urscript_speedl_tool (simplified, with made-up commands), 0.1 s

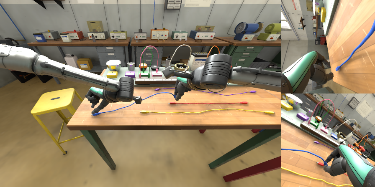R 165 283 326, -4 99 12, 14 -11 98, 2, tips 13 32 125, 16 54 126, 7 44 67, -10 41 60, -22 41 54. L -210 319 279, -66 71 -27, 43 6 -90, 11, tips 15 -29 124, 16 -65 125, 6 -44 74, -10 -41 66, -21 -39 60. Base. Head 0 27. Camera 1221, 0 64 77, 100 0 0

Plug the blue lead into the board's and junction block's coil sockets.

right: speedl(in_tool([0.013, 0.006, -0.013, 0.01, 0.37, 0.10]), a=5)
right: rq_move(255)
right: set_thumb([0.000, 0.000, 0.000])
right: set_index([0.000, 0.000, 0.000])
right: set_middle([0.000, 0.000, 0.000])
right: set_ring([0.000, 0.000, 0.000])
right: set_little([0.000, 0.000, 0.000])
left: speedl(in_tool([0.022, 0.011, -0.011, 0.00, 0.00, 0.00]), a=5)
left: rq_move(227)
left: set_thumb([0.000, 0.000, 0.000])
left: set_index([0.000, 0.000, 0.000])
left: set_middle([0.000, 0.000, 0.000])
left: set_ring([0.000, 0.000, 0.000])
left: set_little([0.000, 0.000, 0.000])
set_base([0.000, 0.000, 0.00])
set_head([0.00, 0.00])
